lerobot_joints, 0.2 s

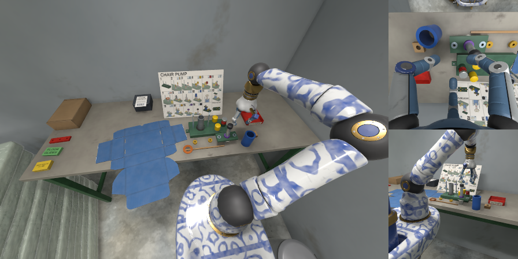R joints -93 -45 -88 105 -47 81 -42, 429 -178 181, 0 -1 -100, 54 84 0, 57, tips 0 -36 146, 31 18 147, -31 18 146. Torso joints 480. Base. Head -10 51. Camera 15 138 678, 61 -11 -78, -17 -99 0
{"j1.pos": -93.1, "j2.pos": -45.3, "j3.pos": -87.8, "j4.pos": 105.0, "j5.pos": -46.5, "j6.pos": 80.9, "j7.pos": -42.0, "grip.pos": 40, "thumb_x.pos": 0.0, "thumb_y.pos": -36.5, "thumb_z.pos": 146.5, "index_x.pos": 31.4, "index_y.pos": 18.3, "index_z.pos": 146.5, "middle_x.pos": -31.4, "middle_y.pos": 18.1, "middle_z.pos": 146.3, "t1.pos": 480.0, "forward.pos": 0.0, "left.pos": 0.0, "turn_left.pos": 0.0, "pan.pos": -9.8, "tilt.pos": 51.4}

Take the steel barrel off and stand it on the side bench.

{"j1.pos": -101.6, "j2.pos": -43.7, "j3.pos": -89.2, "j4.pos": 102.3, "j5.pos": -44.6, "j6.pos": 81.4, "j7.pos": -36.7, "grip.pos": 41, "thumb_x.pos": 0.0, "thumb_y.pos": -36.8, "thumb_z.pos": 146.6, "index_x.pos": 31.9, "index_y.pos": 18.7, "index_z.pos": 146.7, "middle_x.pos": -31.7, "middle_y.pos": 18.4, "middle_z.pos": 146.5, "t1.pos": 479.9, "forward.pos": 0.0, "left.pos": 0.0, "turn_left.pos": 0.0, "pan.pos": -9.9, "tilt.pos": 51.2}
